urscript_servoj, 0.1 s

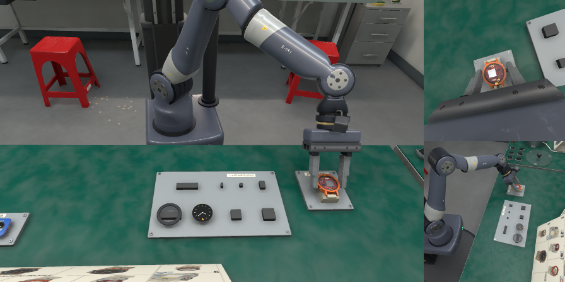R joints -44 33 76 -36 53 -111, 538 314 40, 58 -9 -81, -15 -99 1, 54. Torso joints 284. Camera 861 -35 513, -71 16 -68, 19 98 4
servoj([-0.7632, 0.5818, 1.3184, -0.6201, 0.9318, -1.9315])
rq_move(130)
set_torso([0.284])

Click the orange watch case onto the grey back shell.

servoj([-0.7617, 0.5827, 1.3201, -0.6168, 0.9279, -1.9321])
rq_move(157)
